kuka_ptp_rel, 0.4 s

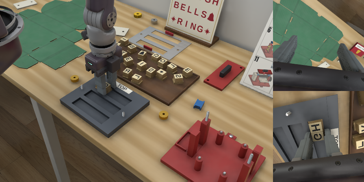R joints 18 49 40 98 -2 -7 98, 328 -275 830, 0 0 -100, 91 -41 0, 30. L joints 1 27 22 97 0 35 -1, 459 198 1052, 0 0 -100, 0 100 0, 94. Torso joints 832. Base. Camera -277 -563 1396, 71 23 -66, 30 -95 -1

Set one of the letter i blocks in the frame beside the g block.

R: PTP_REL {A1 0.45, A2 -3.93, A3 -2.09, A4 2.33, A5 -1.72, A6 3.67, A7 1.76}
L: PTP_REL {A1 -0.01, A2 0.06, A3 -0.02, A4 -0.06, A5 -0.01, A6 0.04, A7 0.02}
